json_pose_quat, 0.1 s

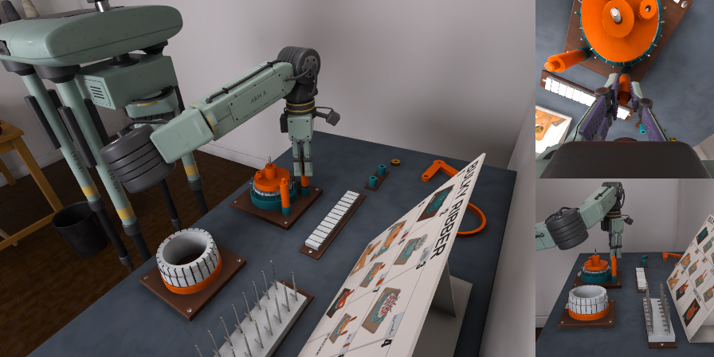R 619 116 100, 0 -1 -100, -46 89 -1, 17. Base. Camera 983 -438 516, -55 62 -55, 79 60 -11
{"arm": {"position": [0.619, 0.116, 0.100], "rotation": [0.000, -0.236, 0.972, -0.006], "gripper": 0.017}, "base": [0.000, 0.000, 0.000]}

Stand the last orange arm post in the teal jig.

{"arm": {"position": [0.619, 0.116, 0.096], "gripper": 0.008}}
